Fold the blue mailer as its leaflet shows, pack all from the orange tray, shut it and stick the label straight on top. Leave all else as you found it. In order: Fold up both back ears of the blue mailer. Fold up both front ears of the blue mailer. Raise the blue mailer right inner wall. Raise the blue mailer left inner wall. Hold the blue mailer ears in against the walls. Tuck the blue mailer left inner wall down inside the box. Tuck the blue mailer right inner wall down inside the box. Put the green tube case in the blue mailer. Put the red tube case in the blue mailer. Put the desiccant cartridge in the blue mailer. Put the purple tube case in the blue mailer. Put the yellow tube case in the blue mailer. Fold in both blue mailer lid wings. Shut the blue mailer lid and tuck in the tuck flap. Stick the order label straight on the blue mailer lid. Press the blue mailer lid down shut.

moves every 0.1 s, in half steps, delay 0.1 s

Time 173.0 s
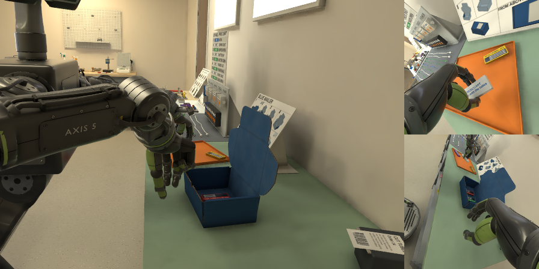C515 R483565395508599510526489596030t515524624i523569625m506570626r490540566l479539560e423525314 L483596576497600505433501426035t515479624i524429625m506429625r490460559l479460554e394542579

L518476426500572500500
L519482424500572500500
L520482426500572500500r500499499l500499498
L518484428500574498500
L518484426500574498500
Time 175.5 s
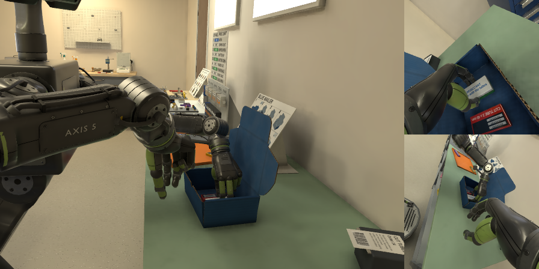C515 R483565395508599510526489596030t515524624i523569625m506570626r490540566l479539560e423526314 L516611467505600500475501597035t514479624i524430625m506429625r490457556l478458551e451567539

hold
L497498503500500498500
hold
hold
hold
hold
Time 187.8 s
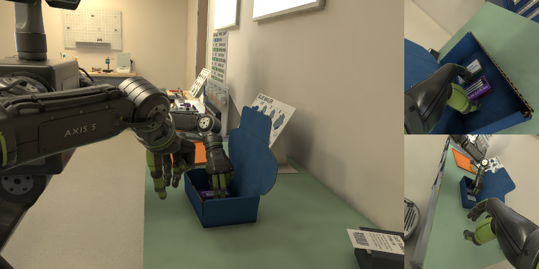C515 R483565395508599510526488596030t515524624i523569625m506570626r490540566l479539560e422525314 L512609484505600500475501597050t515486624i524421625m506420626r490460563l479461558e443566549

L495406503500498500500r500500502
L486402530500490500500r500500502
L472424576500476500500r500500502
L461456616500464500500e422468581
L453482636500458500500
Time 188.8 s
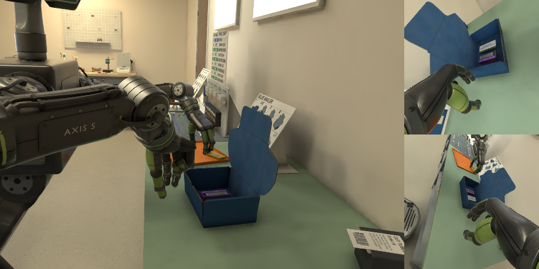C515 R483565395508599510526488596030t515524624i523569625m506570626r490540566l479539560e423525314 L498590536504600503421502561050t515486624i524421625m506421625r490460566l479461559e408549576

L519522617500426500500
L528524606500426500500
L533526599500426500500
L536528596500424500500
L536528596500424500500e535516490
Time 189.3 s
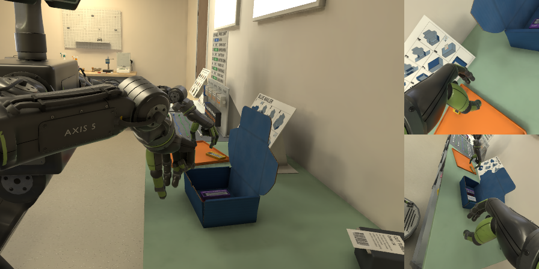C515 R483565395508599510526489596030t515524624i523569625m506570626r490540566l479539560e423526314 L505597565501600504400501496050t515486624i524421625m506421625r490460566l479461559e405549577

L536526596502424500500
L536526596502424500500
L534524585500432500500
L525518566500448500500
L516510542502466502500
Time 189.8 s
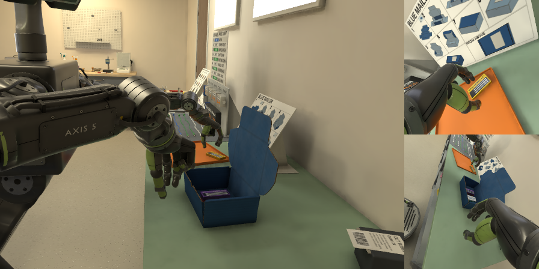C515 R483565395508599510526489596030t515524624i523569625m506570626r490540566l479539560e423526314 L513604587498600504419501441050t515486624i524421625m506421625r490460566l479461559e417555572

hold
L502498500
hold
hold
L501518496t501497500i500501500m500501500
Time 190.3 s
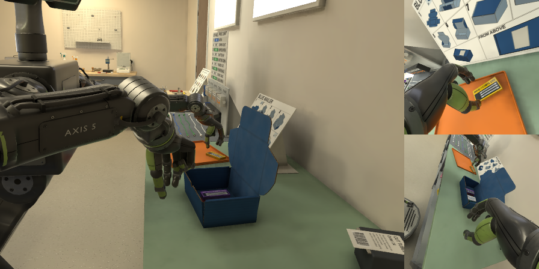C515 R483565395508599510526489596030t515524624i523569625m506570626r490540566l479539560e423526314 L514604591497600505426501433050t515486624i524421625m506421625r490460566l479461559e420555571

L501538494t501491500i500504500m500504500r500499498l500500499
L501544494t501496500i500502500m500501500r500499500l500499500
L501538496t500501500r500500501l500500501
L500528498i500499500l500500501
L498520498
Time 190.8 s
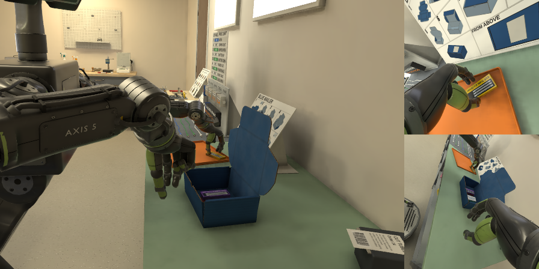C515 R483565395508599510526489596030t515524624i523569625m506570626r490540566l479539560e423526314 L515614590497600505425501433044t515482624i524423625m506423625r490460566l479461560e421559569

L498510498
hold
hold
Lt500502501
hold
hold
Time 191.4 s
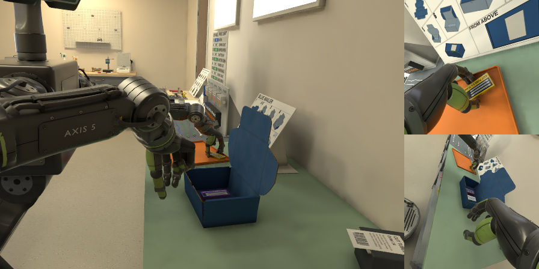C515 R483565395508599510526489596030t515524624i523569625m506570626r490540566l479539560e423526314 L515615590497600505426501433045t514483624i524423625m506422625r490460566l478461560e421559569

L496502499t501496500i500505500m500504500
L496498499t501495500
Li500505500m500504501
L498498500t500495500i500505500m500504501
Lt500501500i500501500m500505500
Lm500506500
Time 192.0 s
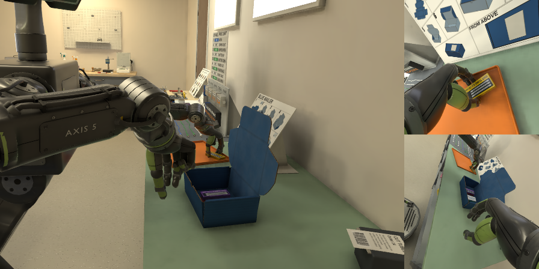C515 R483565395508599510526489596030t515524624i523569625m506570626r490540566l479539560e423526314 L515615590497600505425501433038t515481625i524428626m506429626r490460566l478461560e421559569

Lt501493499i500504499m500503499r500500499l500500499
Lt501484497i499507499m500504498r500500497l501500497
Lt502478495i499509498m500506497
Lt501480495m500507497r500500497l501499497
Li499510498m500508497r500500497l501500497
Lt501482496m500509497r500500497l500500498
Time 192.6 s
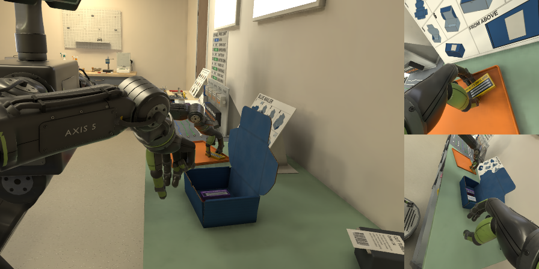C515 R483565395508599510526489596030t515524624i523569625m506570626r490540566l479539560e423526314 L515615590497600505425501433035t515478624i524429625m506429625r490460563l479460556e421559569

Lr500500497l500500498
hold
L496498501t502482496r500499497l500499498
hold
hold
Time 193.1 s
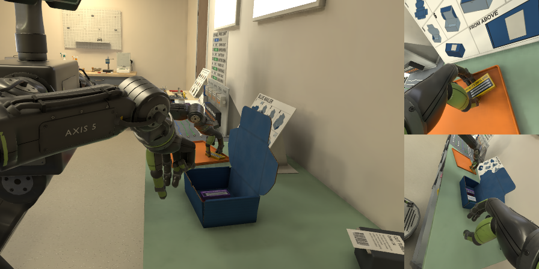C515 R483565395508599510526489596030t515524624i523569625m506570626r490540566l479539560e423526314 L515615590497600505425501433035t515479624i524429625m507429625r490459557l478459552e420559569

Lr500499498l500499498
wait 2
L498474500r499498499
L497448497500502498500
L493418485500512498500e486468518
L484406467500524500500e477458524
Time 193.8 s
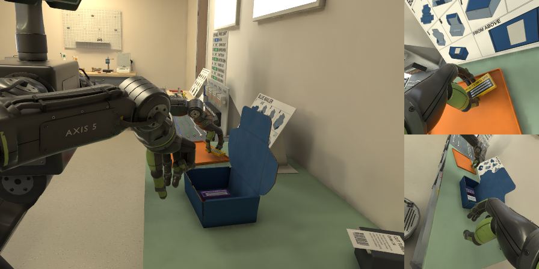C515 R483565395508599510526489596030t515524624i523569625m506570626r490540566l479539560e423526314 L514603588498600505422502438035t515479624i524429625m507429625r490457556l478459551e419556571

L474424440502546500500
L464454416502564502500
L462472406500572502500
L464480404500574500500
L464484404500574500500
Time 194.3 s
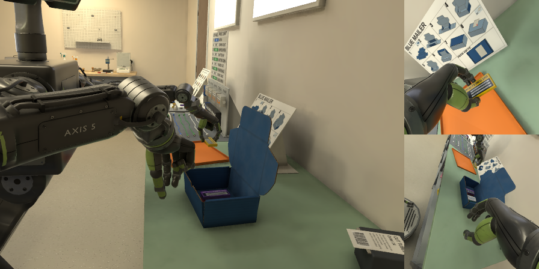C515 R483565395508599510526489596030t515524624i523569625m506570626r490540566l479539560e423526314 L507593568500600506401501486035t515479624i524429625m507429625r490457556l478459551e407548577

L462482404498574500500
L463482402498574500500
L467484399500574500500
L474486387500574500500
L486486376498572500500
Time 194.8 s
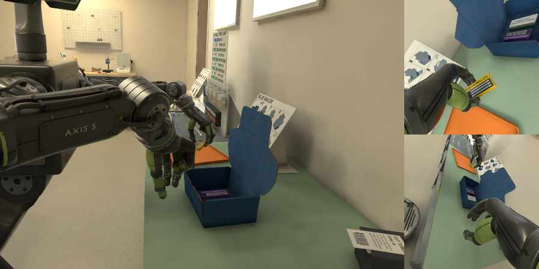C515 R483565395508599510526489596030t515524624i523569625m506570626r490540566l479539560e423526314 L498589541504600505414501551035t515479624i524429625m507429625r490457556l478459551e405547577

L504490366498562500500e576528472
L521494360498552500500e595532460
L535496359498544500500e607532447
L540498360498536500500e610530434
L542496361500534500500e608520424
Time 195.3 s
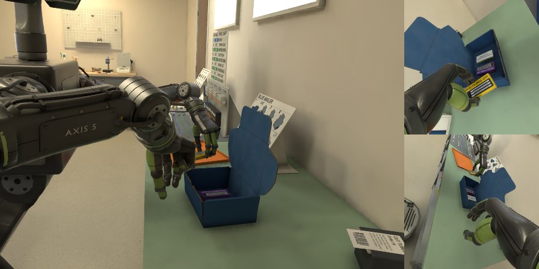C515 R483565395508599510526489596030t515524624i523569625m506570626r490540566l479539560e423526314 L506587500505600501450501586035t515479624i524429625m507429625r490457556l478459551e430556565

L543498363500532500500e602514415
L541502367498532498500e594508409
L539512376498530498500
L529538409500522498500
L516566445500512498500
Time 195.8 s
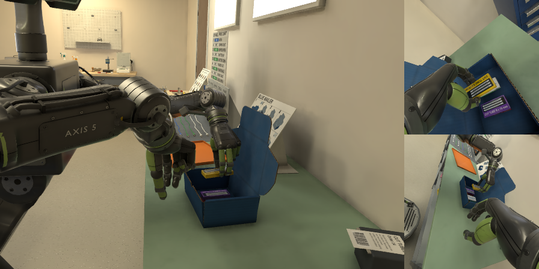C515 R483565395508599510526488596030t515524624i523569625m506570626r490540566l479539560e422526314 L517593469505600501474501596035t515479624i524429625m507429625r490457556l478459551e453559542

L506578480
L500574498
L498556502
L498536502500500500500
L498516500
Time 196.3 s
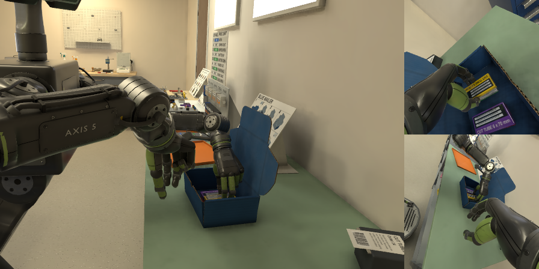C515 R483565395508599510526489596030t515524624i523569625m506570626r490540566l479539560e423526314 L517609468505600500475501597035t515479624i524429625m507429625r490457556l478459551e452566538

Lt503482496m499508498
hold
hold
hold
hold
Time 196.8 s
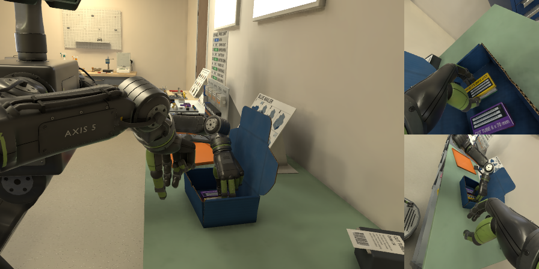C515 R483565395508599510526488596030t515524624i523569625m506570626r490540566l479539560e423526314 L517609468505600500475501597035t516479624i524429625m506429625r490457556l478459551e452566538

L499498504
hold
hold
hold
R516506515500494498500t500504500i500496500m500495500 L497500503t500491498i500505499m500504499
R536514531497484497500 L497496503t499500500i500501500m500501500
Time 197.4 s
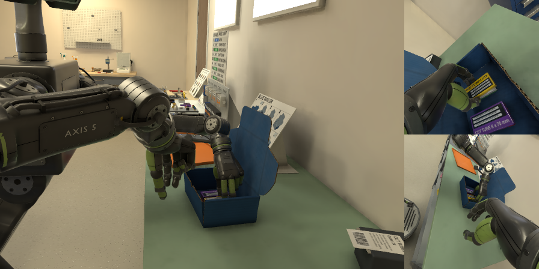C515 R484566396508599510524488596028t515525624i523568625m506568626r490540566l479539560e425527315 L517609468505600500475501597035t516479624i524429626m506429625r490457556l478459551e452566538

R558524548495474495500t500504500i500496500m500494499 L498476502t500502500i500498500m500498500
R575532561492470494500t500504500i500496500m500494499 L498452502t500504500i500495500m500496500
R583534565492466494500i500496500m500495500 L494422508t500506500i500492500m500492500r500501502l500501501
R583534567492466494500t499503500i500496500m500496500 L486404520500502498500t500504500i500494500r501503503l501503503
R581534566492466492500t499503500i500496500m500496500e607540582 L471418554501502496500i500497500r500502506l501502505e484462549
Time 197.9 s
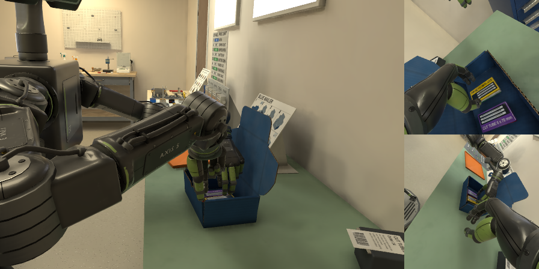C515 R504575411510599507496493600015t515531624i523561625m506560625r490540566l479539560e456543328 L516594470505600500475501597049t516485624i524421626m506421626r490459558l478460552e453561541

R576532565492466492500t500504500i500496500m500495500e595528585 L457446590501500496500m500499500r500501504e459474571
R562524554492472494500t500504500i500496500m500496500 L452470612501500496500e438484580
R544518539494480493500t500504500i500495500m500495500 L449484616503500497500t499500500r500500502l500500502
R523508519t500504500i500495500m500495500 L449488616503500497500
R505502505500498498500t500504500i500495500 L450490614503500495500r500500502l500500502
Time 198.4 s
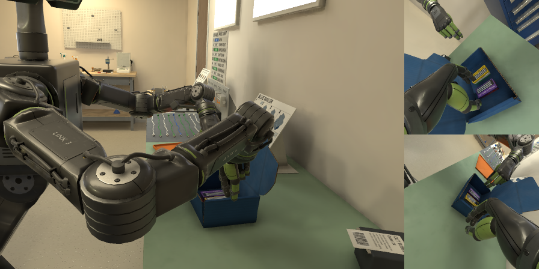C515 R519581423514599504475500597000t515537624i523554625m506552625r490540566l479539560e472547345 L504586501510599502475501597050t515486624i524421626m506420626r490459563l478461557e436556561

Rt500504500i500496500 L450488614503500495500r500500502
Rt500504500 L452490612503500497500r500500502l501500502
Ri500499500 L462492593503500497500r500500502
Rt501507497i499495498m500496498r500500499l500500499 L472494566l500500501
Rt502518492i498490496m499491495r500500497l500500497 L485496534
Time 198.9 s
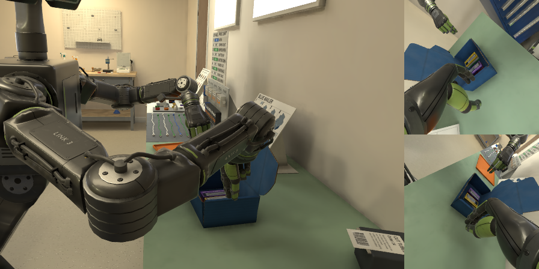C515 R519581423514599504475500597000t515542624i524550625m506550625r490540566l478539559e473547345 L494584525513599503475500597050t515486624i524421626m506420626r490460566l479461559e416551573

Rt503527487i496486494m498487493l501500497
Rt503528486i496486493m498487492r500500497
Rr500500497l501501498
Ri499484493r500500497l501500498
Rm498488493r500500497l500500498
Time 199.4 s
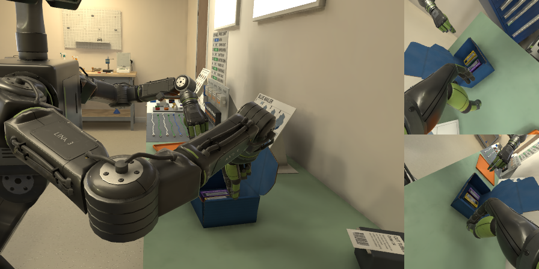C515 R519581423514599504475500597000t514543623i518551625m507548624r490540561l479540555e473547345 L494584525513599504475500597050t515486624i524421626m506420626r490460566l478461560e416551574

Rr500500497l500500498
Rl500500498 L497498497
Rr500501498l500501498
Rr500501498l500501498
hold
Rr499501499l500501499
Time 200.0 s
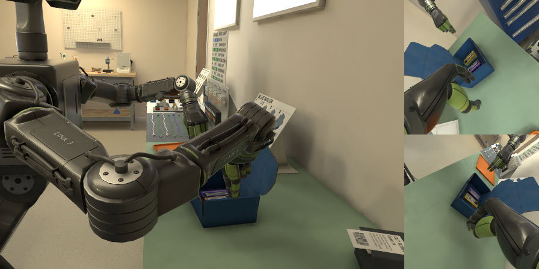C515 R519581423514599504475500597000t514544623i518551626m505547624r490541557l479541552e473547345 L493584525513599504475500597050t515486624i524421626m506420626r490460566l478461560e416551574

R507500494l500501499 L504500507500500498500t500495500i500505500m500506500
R524504488501500496500r500501499 L515502521501500496500
R547510481501500494500r500502499 L532508540503500493500t500495500i500506500m500506500
R570514474502500491500 L550514556502500491500t500496500i500506500m500506500
R583518479502500491500 L565518559502500491500t500496500i500506500m500506500
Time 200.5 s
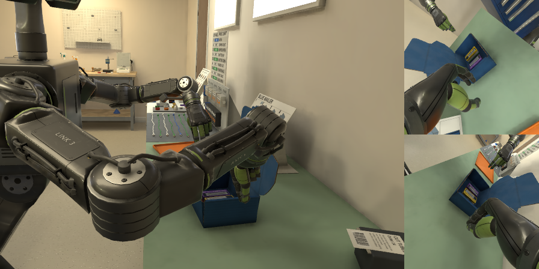C515 R532584419518598505475500597000t514544623i518551626m505547624r490543556l478542551e474548348 L502586534518598504475500597035t515480624i524429626m506429626r490460566l478461560e418552573

R589520494502500491500 L575520549502500491500t500496500i500506500m500506500e550506478
R587520511502500491500 L581520533502500491500t500496500i500506500m500506500
R584520526502500491500 L586520519502500491500t500496500i500506500m500506500
R573516531500500492500 L578518509503500493500t500495500i500506500m500506500
R555512526501500494500 L560514503503498495500t500495500i500506500m500506500
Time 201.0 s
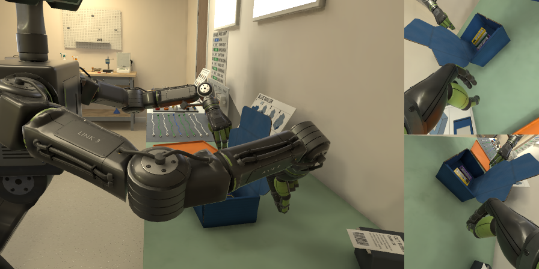C515 R553590423523597507475499597000t514544623i518551626m505547624r490543556l478542551e484549366 L522592541523597505475501597021t515474625i524437626m506438626r490460566l478461560e434554564

R532506515 L537506502503498495500t500495500i500506500m500506500
R512498506 L514500499t500495500i500506500m500506500
R500496500 Lt500495500i500507500m500506500
R498498498500500498500 Lt500495500i500507500m500506500
Lt500495500m500504499
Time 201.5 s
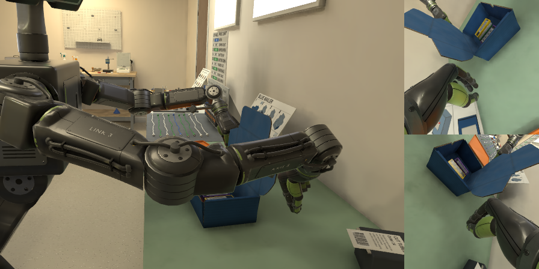C515 R557591425525597507475500597000t514544623i518551626m505547624r490543556l478542551e486548372 L527593541525597506475500597004t515466625i524447626m506447626r490460566l478461560e438554561

R493498506 L496498491t500495500
R484498520 L490498476t500494500
R472496523e495502489 L482496467t500494500
R465494516e491502477 L474494467t500498499i499501499
R461494507 L469494472t500492497i499504498m500504498r500500499l501500499
